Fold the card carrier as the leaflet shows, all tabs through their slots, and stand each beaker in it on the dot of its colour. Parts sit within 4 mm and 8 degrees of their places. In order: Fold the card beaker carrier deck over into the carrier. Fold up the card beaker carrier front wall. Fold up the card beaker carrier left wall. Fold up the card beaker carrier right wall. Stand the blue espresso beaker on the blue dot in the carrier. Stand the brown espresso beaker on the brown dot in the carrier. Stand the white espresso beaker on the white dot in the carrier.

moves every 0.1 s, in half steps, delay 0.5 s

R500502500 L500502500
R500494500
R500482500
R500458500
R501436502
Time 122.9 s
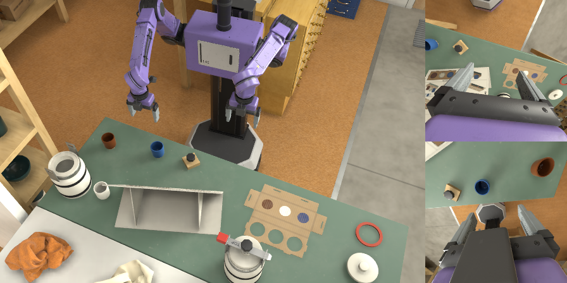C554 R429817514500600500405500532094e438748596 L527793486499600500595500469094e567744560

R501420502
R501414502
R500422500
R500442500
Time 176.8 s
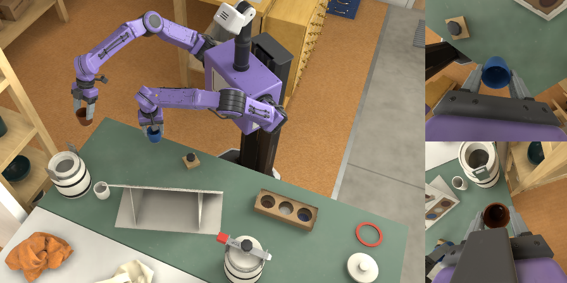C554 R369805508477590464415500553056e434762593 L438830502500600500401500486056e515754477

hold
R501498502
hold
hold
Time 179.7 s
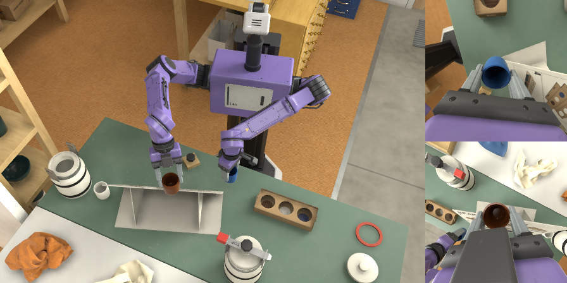C554 R470782412511591459404500474056e453756518 L519830453500600500443500418056e588754491

B497500548
L497500503 B498500541
R497500503e495504497 B498500532
R496502501 B498500524
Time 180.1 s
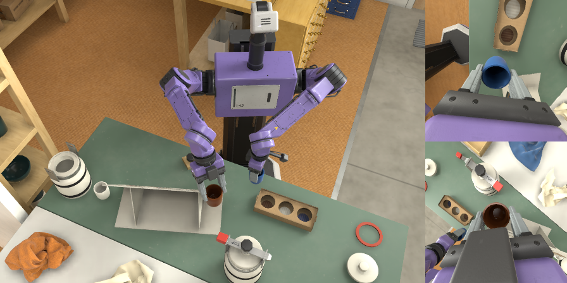C554 R508782402520591463412500452056e469756498 L547830453500600500463500407056e607754507

B499500515
R494502502 L496502501 B499500507
L497502500
hold
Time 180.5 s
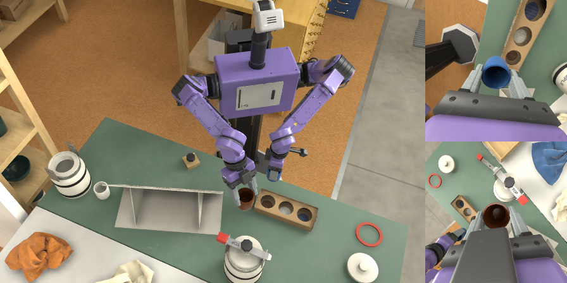C554 R529782400525591465419500441056e478756491 L561830455500600500475500403056e614754517

hold
hold
L511504488500502500500
L524508472500504500500
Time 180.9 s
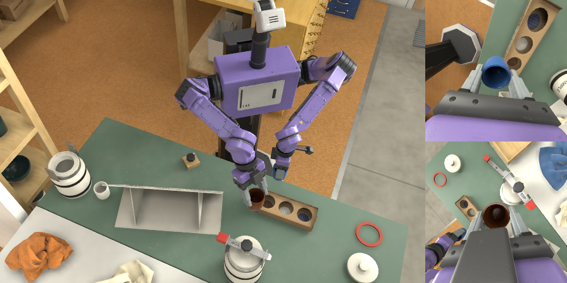C554 R534782400526590466421500439056e480757489 L564830456500600500478500402056e615754519

L541516447500508500500
L560524425500512500500
L573528409500514500500
L578530400498514501500
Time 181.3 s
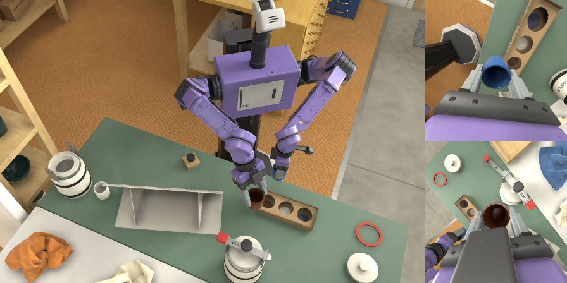C554 R533782400526590466421500439056e479757489 L565830456500600500478500402056e615755519

L576530401497514500500
L574528408497514500500
L560522428499512498500
L543516448499508498500
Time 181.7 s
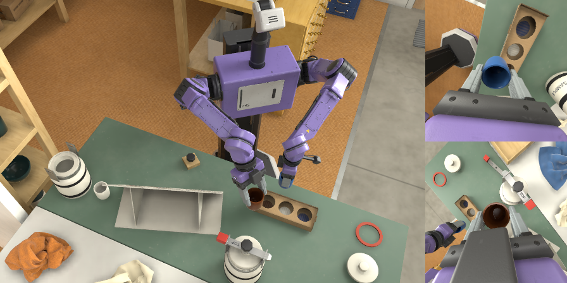C554 R533782400526590466421500439056e479757489 L572833446500600501473501404056e616759515

L524508472
R500500503
L502500499
hold
